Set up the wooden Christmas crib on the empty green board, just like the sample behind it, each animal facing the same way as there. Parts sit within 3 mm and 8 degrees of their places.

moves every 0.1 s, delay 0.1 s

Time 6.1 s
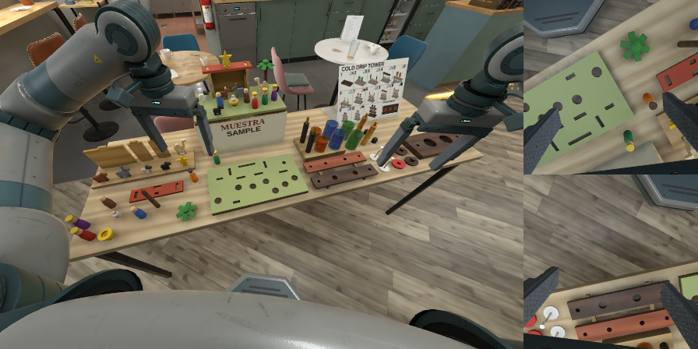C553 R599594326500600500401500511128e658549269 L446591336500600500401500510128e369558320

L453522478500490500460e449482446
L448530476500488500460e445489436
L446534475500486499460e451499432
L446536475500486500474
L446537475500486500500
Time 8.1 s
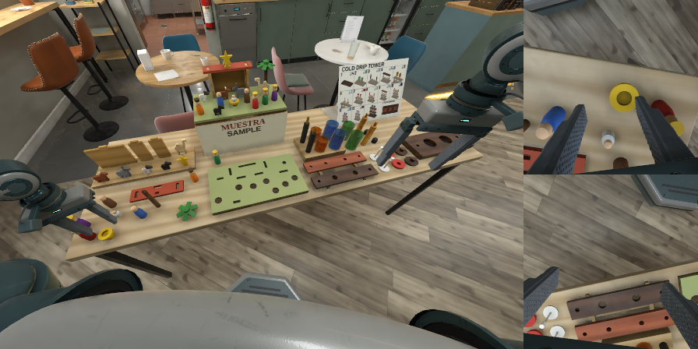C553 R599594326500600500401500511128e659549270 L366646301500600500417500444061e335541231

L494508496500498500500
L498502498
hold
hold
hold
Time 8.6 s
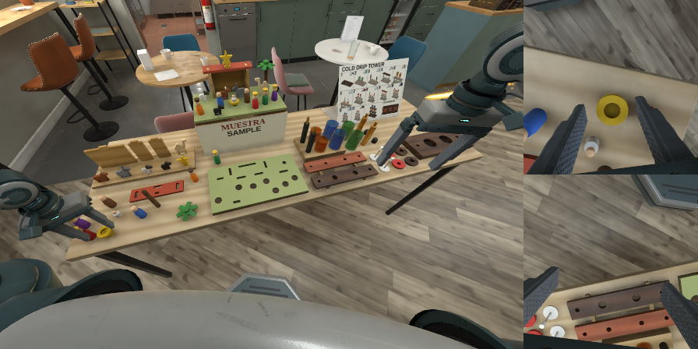C553 R599594326500600500401500511128e658549270 L363649299500600500419500442061e335541230

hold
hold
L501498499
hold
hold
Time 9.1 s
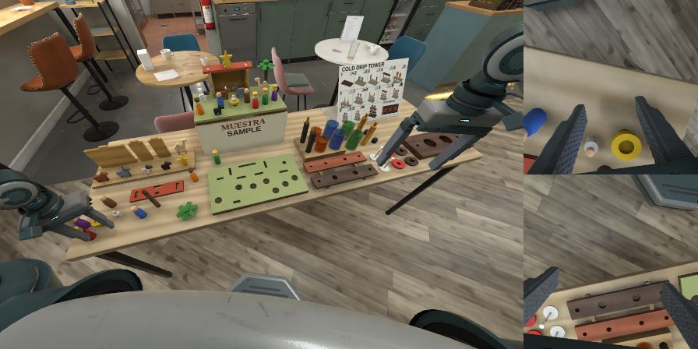C553 R599594326500600500401500511128e659549270 L363649299500600500419500442061e335541230

L501499499
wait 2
L500491500500496500500
L500482500500491500500
L499478501500485500500
L498479501500480500500e501501492
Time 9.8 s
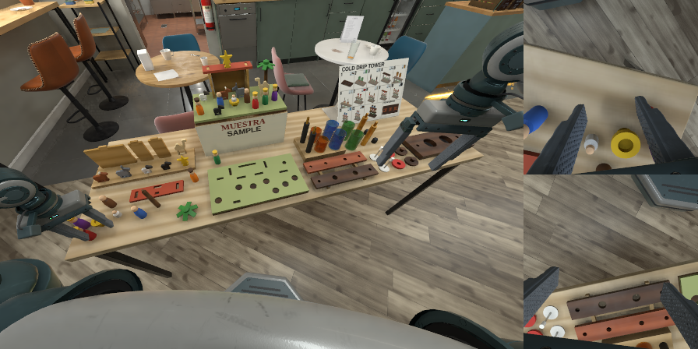C553 R599594326500600500401500511128e659549270 L363646299500600500422500437061e335540229

L497482503500476500500
L495483504500475500500
L494484505500474500500
L493485506500475500500
L492487507500474500500
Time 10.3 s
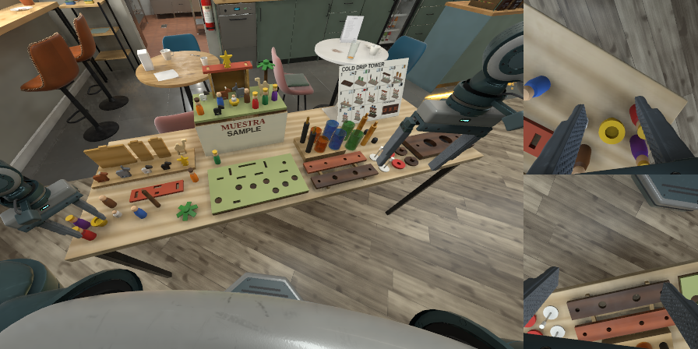C553 R599594326500600500401500511128e659549270 L361639301500600500447500415061e335540227

L490489509500475500500
L489492510500474500500
L488494510500475500500
L488496510500474500500
L488497510500475500500e498506505
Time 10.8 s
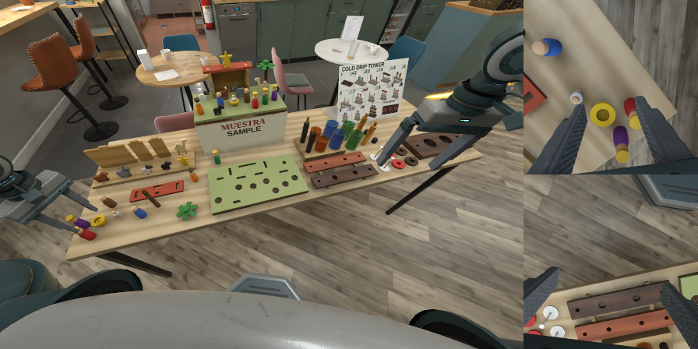C553 R599594326500600500401500511128e659549270 L357636305500600500481500402061e335540228

L488499511501475501500
L489503511501475501500
L491507509500474501500
L492510507500474500500
L494513505500474500500
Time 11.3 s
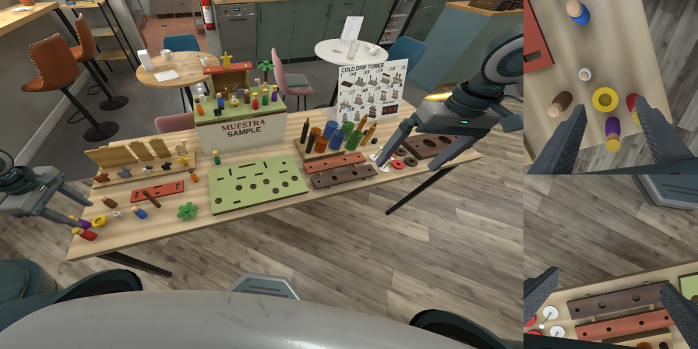C553 R599595326500600500401500511128e659549270 L353638310500600500517500401061e334543232

L495514504500475500500
L497515503500475500500
L498517501500476500500
L499527500501480500500
L499536500501486500500e499510513
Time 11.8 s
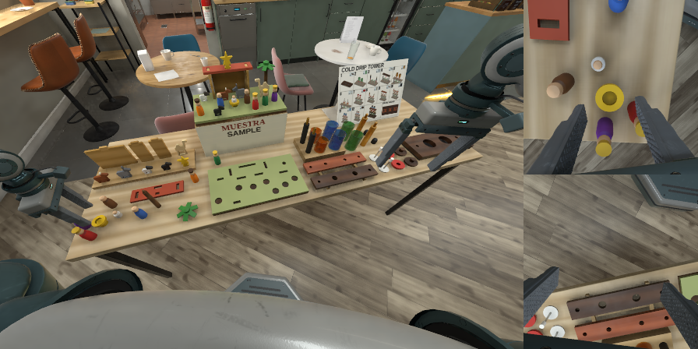C553 R599595326500600500401500511128e659549270 L351644311500600499550499413061e334544235

L500539500
L500534499
L500522499
hold
hold
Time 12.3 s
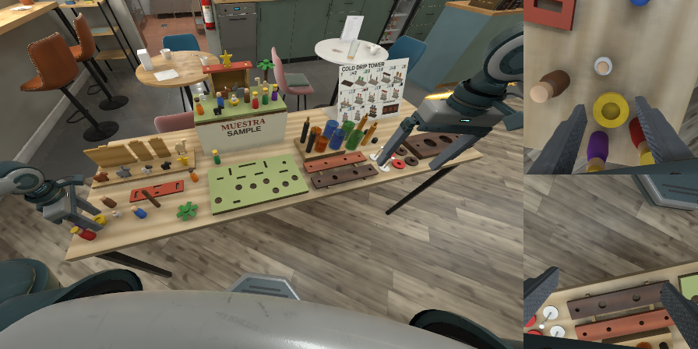C553 R599594326500600500401500511128e659549270 L351657311500600500558500418061e334547240

hold
hold
L500499499500500501460
L500499499500500501460
L500499499500500500460
